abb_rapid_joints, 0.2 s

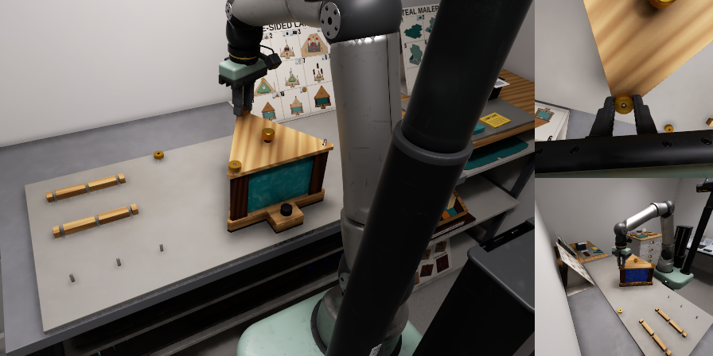R joints -3 17 -5 94 1 69 156, 536 -7 189, 0 0 -100, -37 93 0, 23. Torso joints 462. Base. Camera -210 366 660, 66 -40 -63, -48 -88 6
MoveAbsJ [-3.1,16.9,-4.9,94.0,1.5,69.0,156.0], vmax, fine, tool0;
g_MoveTo 23.4;
Set_torso [462.2];
Set_base [0.0,0.0,0.0];

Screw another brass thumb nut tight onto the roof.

MoveAbsJ [-3.0,16.9,-4.8,94.2,1.5,68.9,155.5], vmax, fine, tool0;
g_MoveTo 39.3;
